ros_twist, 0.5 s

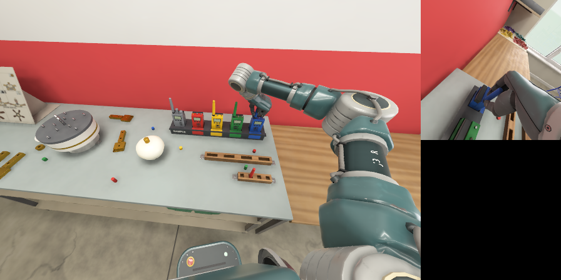R 603 -310 953, 16 -4 -99, -22 -97 1, 2, tips 15 34 124, 16 57 125, 7 45 63, -10 43 56, -22 42 51. Base. Head -9 50. Camera 130 -16 1378, 63 -10 -77, -16 -99 0

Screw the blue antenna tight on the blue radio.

twist: {linear: {x: -0.002, y: 0.000, z: 0.000}, angular: {x: 0.00, y: 0.00, z: -0.10}}
gripper: {position: 0.000}
thumb: {thumb_x: 0.000, thumb_y: 0.000, thumb_z: 0.000}
index: {index_x: 0.000, index_y: 0.000, index_z: 0.000}
middle: {middle_x: 0.000, middle_y: 0.000, middle_z: 0.000}
ring: {ring_x: 0.000, ring_y: 0.000, ring_z: 0.000}
little: {little_x: 0.000, little_y: 0.000, little_z: 0.000}
cmd_vel: {linear: {x: 0.000, y: 0.000}, angular: {z: 0.000}}
head: {pan: 0.00, tilt: 0.00}
